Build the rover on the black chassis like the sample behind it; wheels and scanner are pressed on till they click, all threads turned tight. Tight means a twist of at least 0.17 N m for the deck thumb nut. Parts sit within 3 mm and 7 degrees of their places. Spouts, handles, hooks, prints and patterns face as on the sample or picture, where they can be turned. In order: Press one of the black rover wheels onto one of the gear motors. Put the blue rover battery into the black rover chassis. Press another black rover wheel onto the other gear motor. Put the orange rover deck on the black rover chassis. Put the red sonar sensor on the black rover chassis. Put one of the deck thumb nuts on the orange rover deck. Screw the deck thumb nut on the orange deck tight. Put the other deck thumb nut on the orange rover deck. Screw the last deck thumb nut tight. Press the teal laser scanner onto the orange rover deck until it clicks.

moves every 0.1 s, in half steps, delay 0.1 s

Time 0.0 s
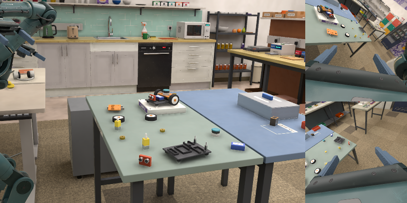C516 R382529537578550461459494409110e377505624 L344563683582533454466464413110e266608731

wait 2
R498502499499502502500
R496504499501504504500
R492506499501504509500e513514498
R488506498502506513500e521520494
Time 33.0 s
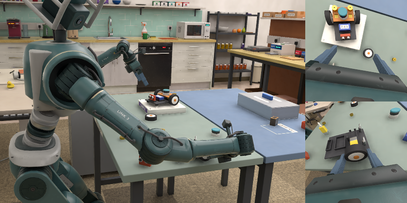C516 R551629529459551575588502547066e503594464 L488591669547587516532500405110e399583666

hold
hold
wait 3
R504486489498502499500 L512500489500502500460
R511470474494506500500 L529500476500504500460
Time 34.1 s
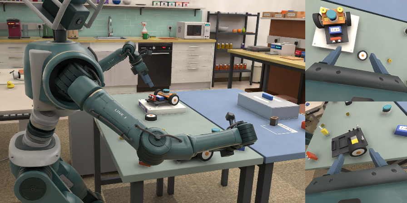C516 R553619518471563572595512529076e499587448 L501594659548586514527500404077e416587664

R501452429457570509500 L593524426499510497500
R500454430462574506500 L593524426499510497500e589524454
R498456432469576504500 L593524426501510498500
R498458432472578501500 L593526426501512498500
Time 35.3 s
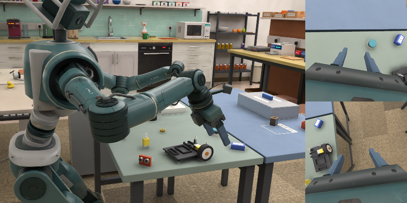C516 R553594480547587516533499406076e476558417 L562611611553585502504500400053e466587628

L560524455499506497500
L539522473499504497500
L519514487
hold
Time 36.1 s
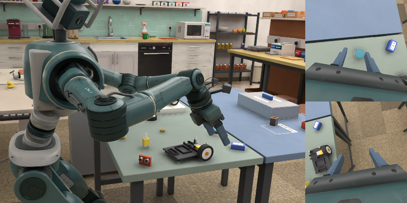C516 R553594480548586516533499405076e475558417 L573616602554584499499500400053e471583619

B500500495
B500502482
B500503465
B500505449
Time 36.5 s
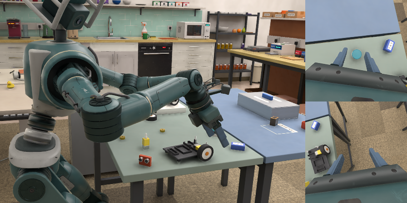C516 R549594473548587513528499404076e469558415 L576616594554584496494499400053e475583616

B501506440
L500500500 B501506439
B501505445
B500504456
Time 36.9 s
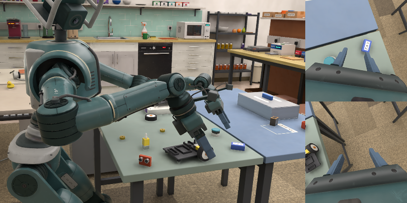C516 R536594452550586505510499401076e446558409 L583616566553584487476500403053e488583606

B500502473
hold
hold
hold
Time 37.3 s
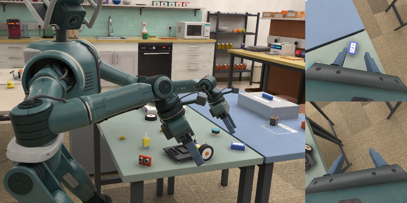C516 R531594447550586502505499400076e440558408 L584616558552584484472500404053e491583603

hold
hold
L499514497
L499530496
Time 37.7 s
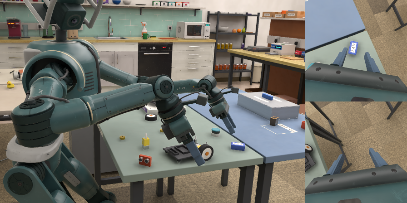C516 R531594447550586502506499400076e440558408 L584617558552584484472500404053e491583603

L499538496
L501534498
L500520500
hold
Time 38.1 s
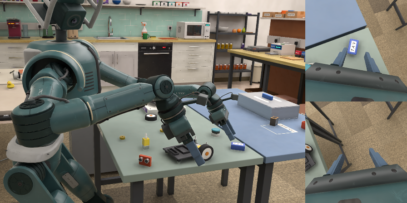C516 R531594447550586502506499400076e440558408 L584623558552584484472500404053e490586602

hold
L510514508
L519530513
L516540510
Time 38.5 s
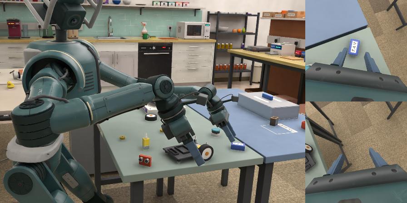C516 R531594447550586502506499400076e440558408 L586627559552584484472500404053e490585601

L508538503
L501524503
hold
L500500500
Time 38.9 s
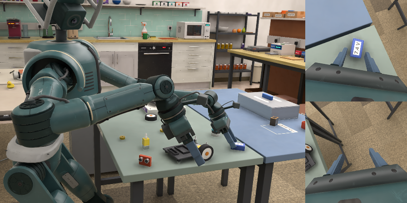C516 R531594447550586502506499400076e440558408 L587632560552584484472500404053e490586599

L500500500502500501476
hold
L500500500
hold
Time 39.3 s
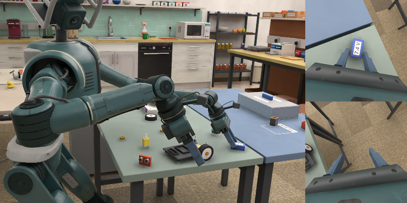C516 R531594447550586502506499400076e440558408 L587632560552584485472500404034e490585599

hold
hold
L500500500500500500492
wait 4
L496482499
L489462496500504500500
L466444488501512503500
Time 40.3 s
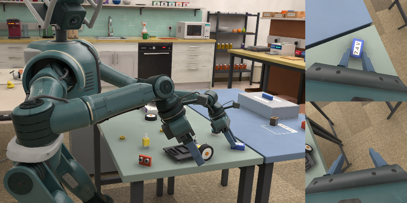C516 R531594447550587502506499400076e440558408 L586630560552584485471500404033e490585601

L439436481499522508500
L414438473501532511500
L395446468500540513500e484520541
L385460465497544514500
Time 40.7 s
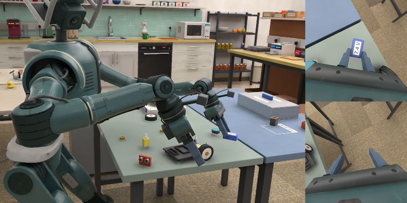C516 R531594447550586502506499400076e440558408 L572616555544587476454499411033e488588610

L381468464495546513500
L380478461496546511500
L380486461494546511500
L390500465492544510500e474532514
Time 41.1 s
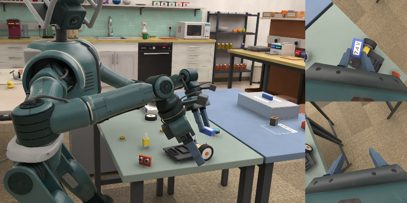C516 R531594447550586502506499400076e440558408 L547610547526589462428492431033e483593616

L404516472491538508500
L437528481494524504500
L468532489497512503500
L489522496497506501500
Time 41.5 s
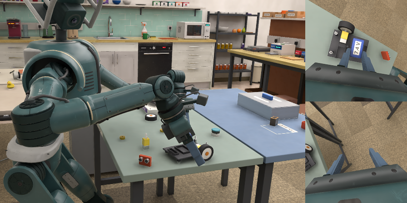C516 R531594447550586502506499400076e440558408 L530614542513588454415486450033e478599618

L496508499
hold
hold
L506516500500498500500
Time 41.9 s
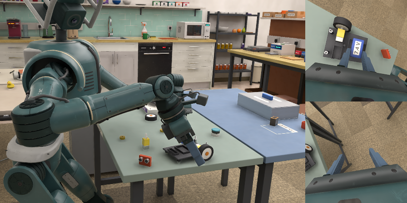C516 R531594447550586502506499400076e440558408 L529616542512587453414485451033e478600619

L509532499501498503500
L506530500
L502518501
L500512500
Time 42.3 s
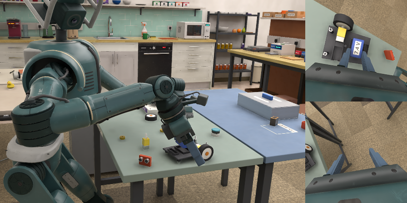C516 R531594447550586502506499400076e440558408 L530621542511588454415485450033e477601618

L502510501
L504506499
L507502498499500497500
L505502497499500489500
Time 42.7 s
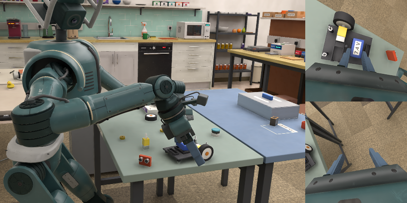C516 R531594447550586502506499400076e440558408 L531623542511588454415485450033e477601618

L500506500500500481500
L496508501500500477500
L496508499497502478500
L498510499498502487500
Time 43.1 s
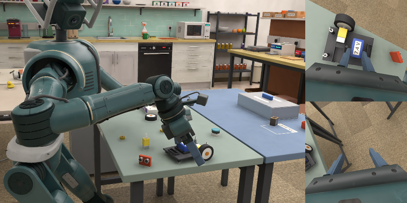C516 R531594447550586502506499400076e440558408 L531624541523585453413497451033e472604622

L497510501499500496500
L497506501
hold
hold
